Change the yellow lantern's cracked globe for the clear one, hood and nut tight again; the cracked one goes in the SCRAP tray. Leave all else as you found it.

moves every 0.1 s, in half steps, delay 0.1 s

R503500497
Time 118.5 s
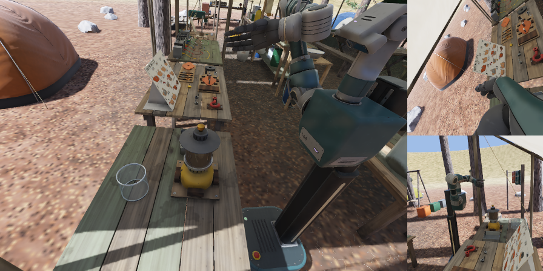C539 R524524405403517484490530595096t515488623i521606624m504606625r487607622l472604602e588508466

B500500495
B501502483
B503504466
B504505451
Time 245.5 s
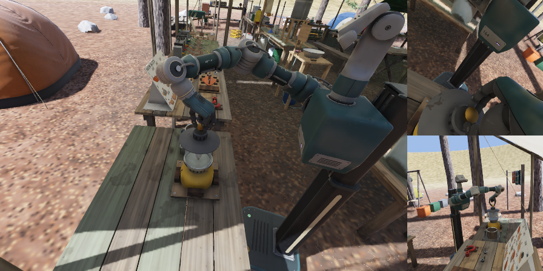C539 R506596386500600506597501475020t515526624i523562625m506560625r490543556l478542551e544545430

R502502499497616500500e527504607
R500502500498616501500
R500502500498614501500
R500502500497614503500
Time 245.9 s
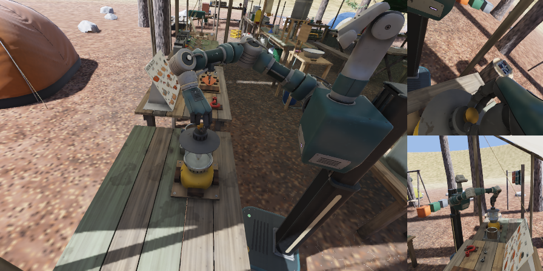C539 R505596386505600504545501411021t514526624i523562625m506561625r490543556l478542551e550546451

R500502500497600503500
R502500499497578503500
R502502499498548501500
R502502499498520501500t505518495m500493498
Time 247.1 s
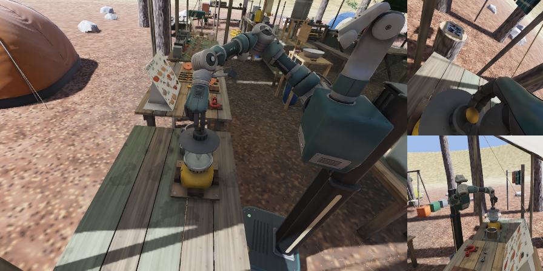C539 R505596386505600499483500402024t514524624i524564626m506563625r490543556l478542551e563536464

R503500497500440500500t500497500i500503500m500503500
R503500495500420500500t501495500i500509500m500510500r500499502l500499503
R503500495500402500500t501498500i500507500r500498506
R503500495502394499500m500506500r500498504l501498506
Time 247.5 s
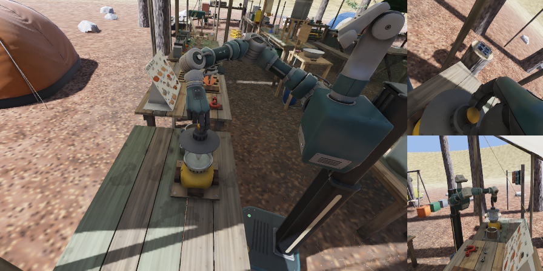C539 R506596386505600502531500405034t514521624i524569626m506569626r490542557l478541552e555544460

R505500496502390499500r500497504
R505498496503390500500r500499505l500500503
R506498498503390500500l500500502
R506500498503394500500l500500502e492474404
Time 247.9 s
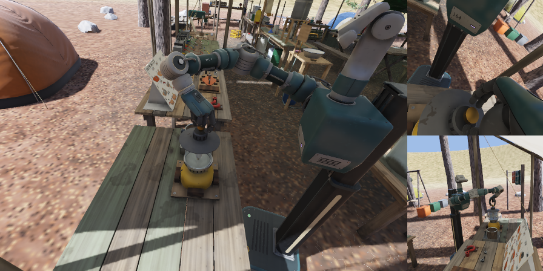C539 R506596386501600505590501457037t515521624i524572626m506573626r490540563l478540557e545551441

R504500499503402500500r500500502e513430402
R503498500503404500500r500500501e526422407
R503498500500400500500e524442431
R501500502500394500500
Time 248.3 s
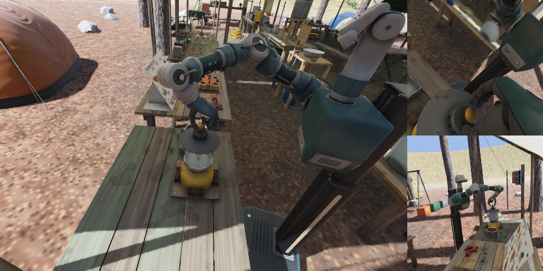C539 R506596386498600505596501529037t515521624i524572626m506573626r490540566l478539559e546540422

R501500504500390500500e507488505
R503500503500390500500e496506534
R501498502501392502500e493514552
R500498500501390502500e493518562
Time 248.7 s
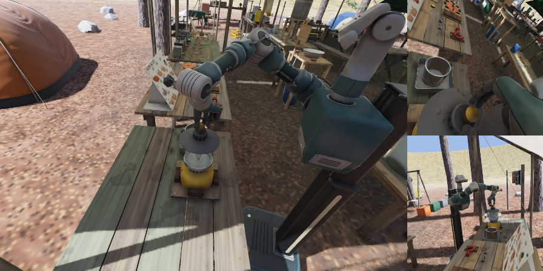C539 R506596386495600502545501590037t515521624i524572626m506573626r490540566l478539559e548535421

R500498500501390502500
R498498501501392502500e528466557
R500496500501392502500e537456562
R502496499500390500500
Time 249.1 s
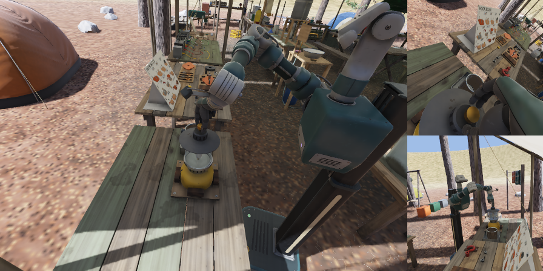C539 R505596387494600497465500594037t515521624i524572626m506573626r490540566l478539559e550534434

R499498498502390499500e522516598
R497500500502392499500
R497500500500392500500
R499500498500392500500
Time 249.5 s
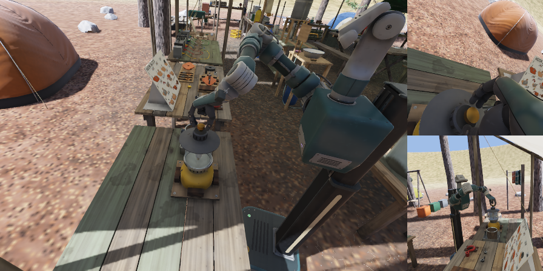C539 R505596386498600495408501539037t515521624i524572626m506573626r490540566l478539559e556535453

R500500497500396500500
R500500497500402500500
R497500497500420500500
R497500497498440501500
